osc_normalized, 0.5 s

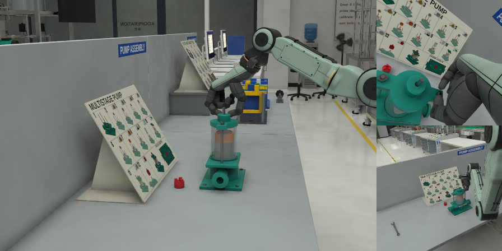R 583 -216 182, -1 0 -100, 95 -30 -1, 6, tips 22 38 129, 24 75 131, 8 52 89, -13 48 80. Base. Camera 437 1217 448, 18 -96 -20, -98 -18 -1

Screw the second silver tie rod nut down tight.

[0.003, 0.004, 0.002, -0.002, -0.008, 0.573, 0.90, 0.000, 0.000, 0.000, 0.000, 0.000, 0.000, 0.000, 0.000, 0.000, 0.000, 0.000, 0.000, 0.000, 0.000, 0.000]
